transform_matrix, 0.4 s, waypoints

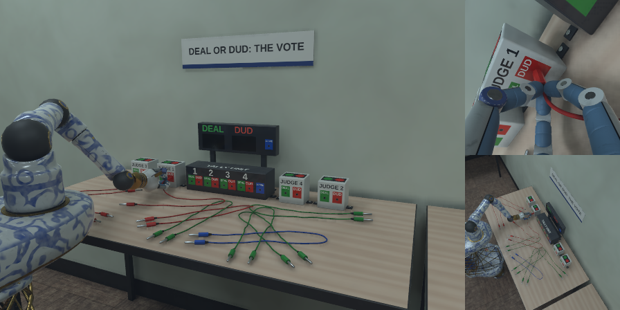R 704 69 43, 96 0 -26, -26 -1 -96, 2, tips 0 -7 145, 8 6 145, -7 6 144. Base. Camera -569 -875 489, 88 43 -21, 44 -90 -2
matrix: -0.003 -0.263 0.965 0.704 -1.000 -0.006 -0.005 0.069 0.007 -0.965 -0.263 0.043; gripper: 0.002; thumb: 0.000 -0.007 0.145; index: 0.008 0.006 0.145; middle: -0.007 0.006 0.144
base: 0.000 0.000 0.000

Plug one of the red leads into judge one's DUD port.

matrix: -0.001 -0.258 0.966 0.703 -1.000 -0.004 -0.002 0.071 0.005 -0.966 -0.258 0.043; gripper: 0.000; thumb: 0.000 -0.003 0.142; index: -0.002 0.000 0.140; middle: 0.000 0.000 0.140
